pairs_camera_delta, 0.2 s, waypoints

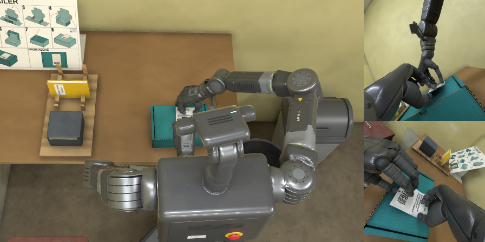R 28 -37 1785, 0 49 87, -99 -9 6, 24, tips 15 27 124, 21 65 125, 4 66 125, -12 68 122, -27 70 109. L 18 18 1731, -9 -47 88, 0 88 47, 27, tips 16 -23 124, 22 -65 126, 4 -64 126, -12 -62 121, -28 -63 109. Base. Camera 2420, 5 -49 -87

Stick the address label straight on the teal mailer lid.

R: position x=+2 y=+5 z=+7 rotation rx=-0.4 ry=+0.8 rz=-0.4 grip=+8 thumb thumb_x=+0 thumb_y=+0 thumb_z=+0 index index_x=+0 index_y=+11 index_z=+2 middle middle_x=+0 middle_y=+6 middle_z=+3 little little_x=+0 little_y=+0 little_z=+0 | L: position x=+0 y=+1 z=-1 rotation rx=-0.2 ry=+0.1 rz=+0.0 grip=+3 thumb thumb_x=-1 thumb_y=+3 thumb_z=+0 index index_x=-1 index_y=+0 index_z=-1 middle middle_x=+0 middle_y=+0 middle_z=+0 ring ring_x=+0 ring_y=-3 ring_z=+0 little little_x=+0 little_y=-4 little_z=+0 | base forward=+0 left=+0 turn_left=+0.0
